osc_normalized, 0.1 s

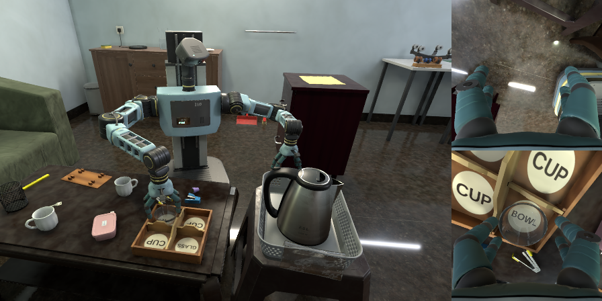R 578 -155 488, 0 0 -100, 10 -99 0, 86, tips 19 -51 131, 19 51 131, -19 57 131, -19 -51 131. L 354 445 463, 0 0 -100, 0 -100 0, 112, tips 19 66 131, 19 -66 131, -19 -66 131, -19 66 131. Base. Camera 1305 -96 1117, -86 20 -47, 22 98 2

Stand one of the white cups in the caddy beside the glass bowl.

[-0.021, -0.128, 0.023, -0.002, -0.001, -0.055, -0.53, 0.000, 0.000, 0.000, 0.000, 0.000, 0.000, 0.000, -0.007, -0.002, 0.000, 0.000, 0.000, 0.000, 0.000, 0.000, 0.000, 0.000, 0.000, -1.00, 0.000, 0.000, 0.000, 0.000, 0.000, 0.000, 0.000, 0.000, 0.000, 0.000, 0.000, 0.000, 0.000, 0.000, 0.000]
